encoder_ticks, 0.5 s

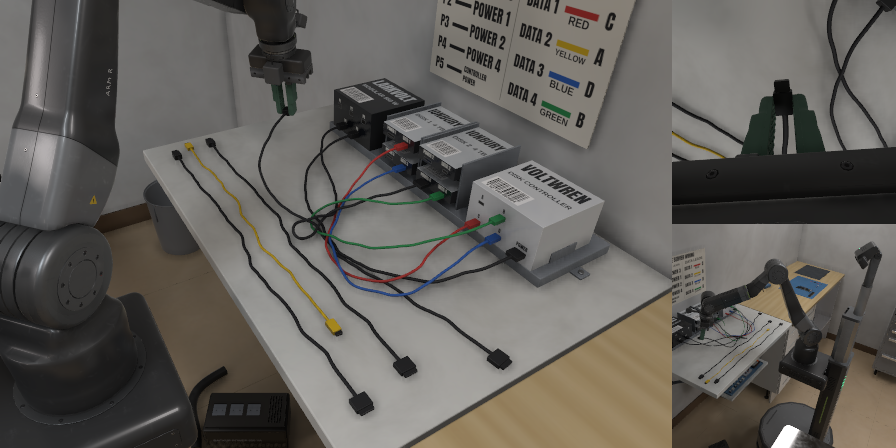R joints -42 41 72 0 58 2, 547 351 122, 13 11 -99, 64 -77 0, 15. Torso joints 490. Base. Camera 114 -567 575, 41 69 -59, 86 -51 1
1569,2514,2863,2047,2704,2072,15,490,0,0,2048

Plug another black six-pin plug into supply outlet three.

1634,2560,2786,2010,2742,2275,0,490,0,0,2048
